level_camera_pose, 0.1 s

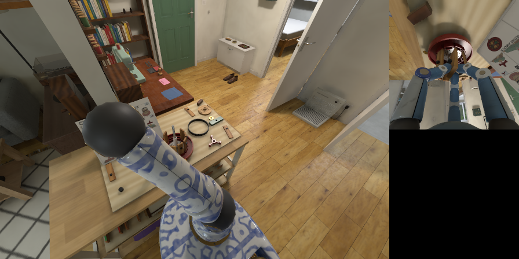R -226 642 441, 25 88 40, -30 -32 90, 9, tips 0 -14 147, 10 7 146, -10 7 146. Base. Camera 855, 0 75 66, 100 0 0
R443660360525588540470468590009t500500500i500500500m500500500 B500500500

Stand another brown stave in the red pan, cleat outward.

R443659364524591533497467594000t500514492i496491496m504491496
